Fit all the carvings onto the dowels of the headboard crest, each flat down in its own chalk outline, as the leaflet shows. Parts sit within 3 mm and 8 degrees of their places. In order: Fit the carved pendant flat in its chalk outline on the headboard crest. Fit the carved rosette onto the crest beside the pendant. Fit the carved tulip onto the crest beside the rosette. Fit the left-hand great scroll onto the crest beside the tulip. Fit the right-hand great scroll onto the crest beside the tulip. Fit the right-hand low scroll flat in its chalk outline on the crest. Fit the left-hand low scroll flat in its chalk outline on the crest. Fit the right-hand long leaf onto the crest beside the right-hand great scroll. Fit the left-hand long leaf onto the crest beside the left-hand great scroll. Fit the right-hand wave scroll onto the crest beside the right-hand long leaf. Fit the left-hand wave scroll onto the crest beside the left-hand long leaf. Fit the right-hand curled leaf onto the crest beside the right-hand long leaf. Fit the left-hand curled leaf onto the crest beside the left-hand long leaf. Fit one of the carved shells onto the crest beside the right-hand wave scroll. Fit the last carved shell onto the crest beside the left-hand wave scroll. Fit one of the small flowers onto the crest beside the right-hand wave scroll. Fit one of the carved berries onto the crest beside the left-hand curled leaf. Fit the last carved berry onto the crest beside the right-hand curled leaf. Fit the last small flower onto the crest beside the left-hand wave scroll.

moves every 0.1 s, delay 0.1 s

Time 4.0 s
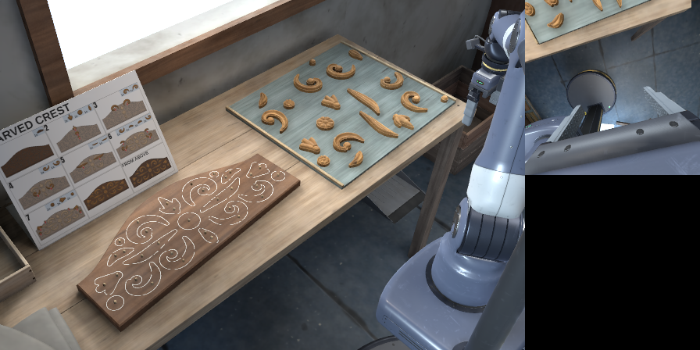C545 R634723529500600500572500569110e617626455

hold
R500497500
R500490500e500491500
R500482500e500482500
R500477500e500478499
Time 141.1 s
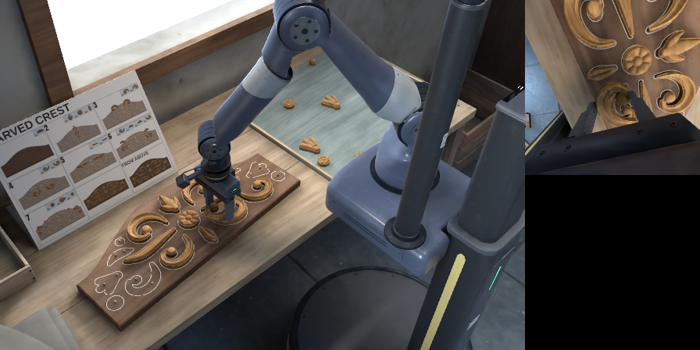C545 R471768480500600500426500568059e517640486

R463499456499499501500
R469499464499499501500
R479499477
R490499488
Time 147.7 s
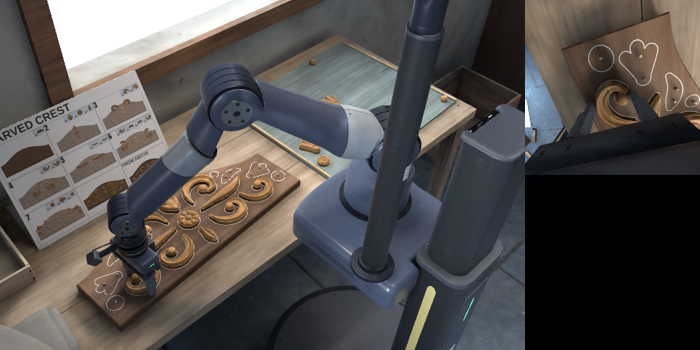C545 R434778439499600499425500566064e489656455

R501489500
R502482501
R504478503500500500470
R515480512500499500500
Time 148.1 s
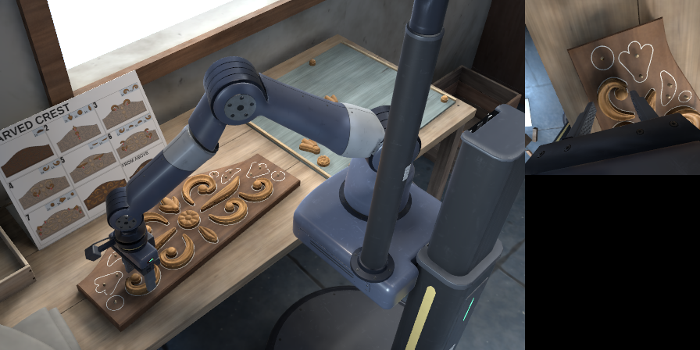C545 R435772440499600499425500566064e491651456

R526485522500498500500
R537493532500498500500
R544498539500497500500
R547499544500497500500
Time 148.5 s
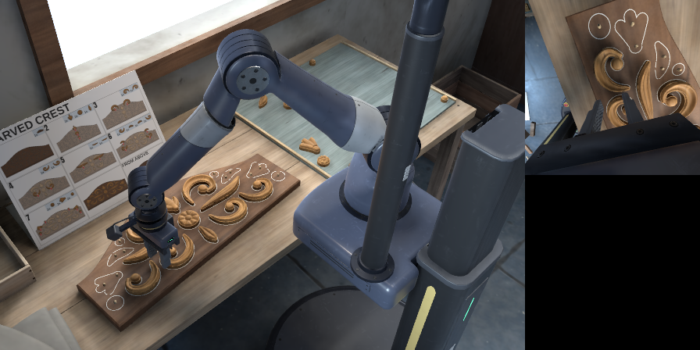C545 R449768453499600499423500563034e498640463

R547500545501497500500
R546500546501496500500
R546500546500496499500
R545500546500497499500
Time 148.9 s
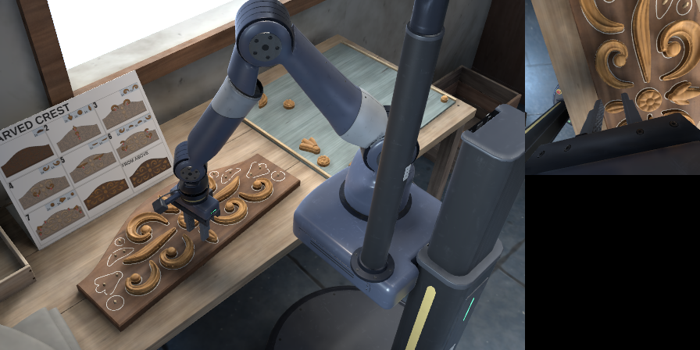C545 R469768473499600499419500559034e504632475

R545500547501497500500
R545500547501497500500
R546500547500496499500
R545500546500496499500
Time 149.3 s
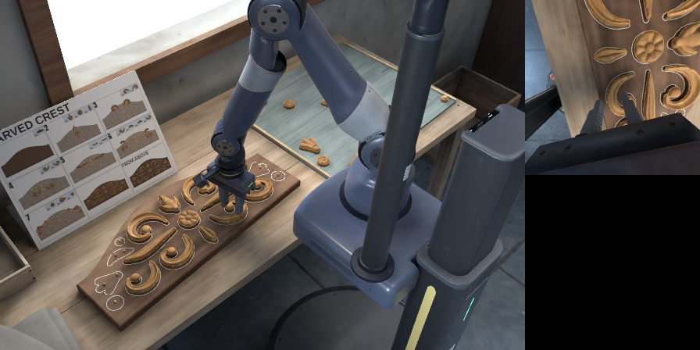C545 R488768493499600499416500555034e510627489

R546500546501497500500
R546499544501497500500
R548499544500497500500
R549500543500497500500
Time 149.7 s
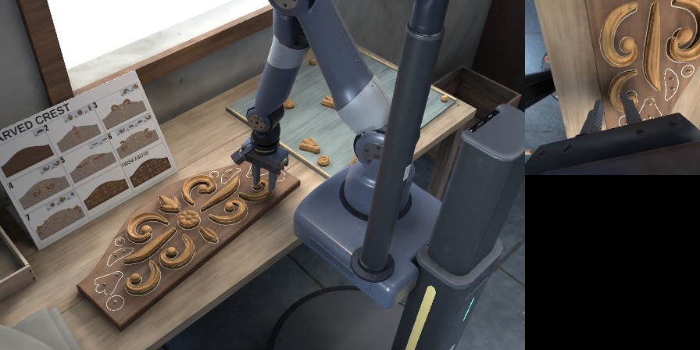C545 R508768513499600499414500551034e520625506

R550500542501497499500
R552500540501497499500
R553500538501496500500
R554500536501496500500
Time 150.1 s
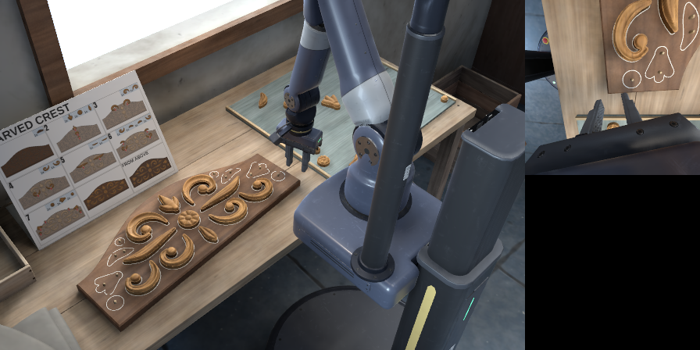C545 R530768531499600499411499546034e537625522

R556500533501497499500
R558502530500497499500
R558505528500497499500
R554509523501497499500
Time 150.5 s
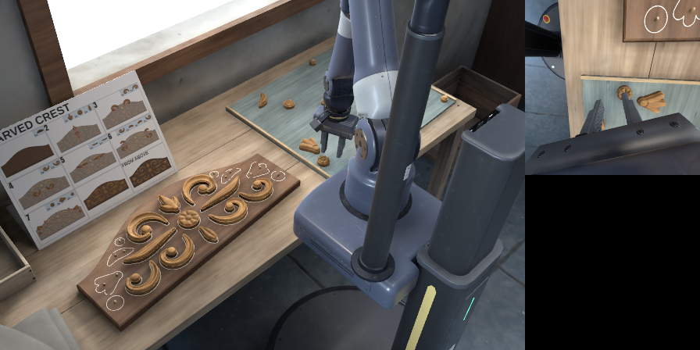C545 R554769544499600499409500542034e557626532

R548510518501497499500
R532509511
R516507506
R506504503
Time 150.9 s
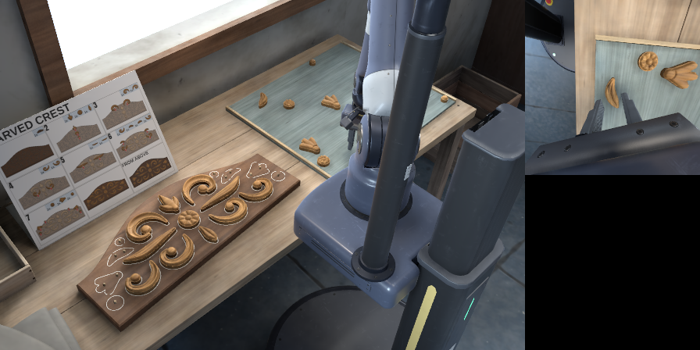C545 R568773549500600500408500539034e569630537

hold
hold
hold
hold
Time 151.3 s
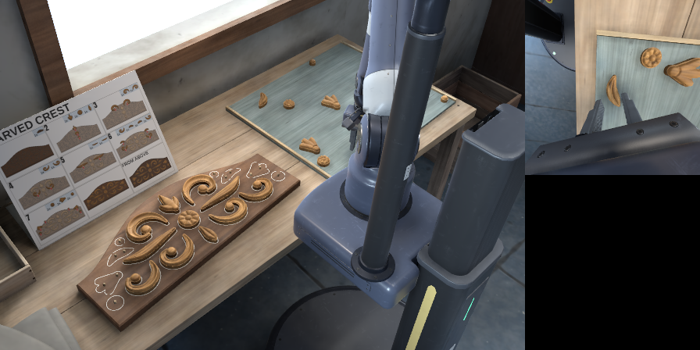C545 R569773549500600500408500539034e569630537

hold
R499499500
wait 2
R500500499
hold
R500502499
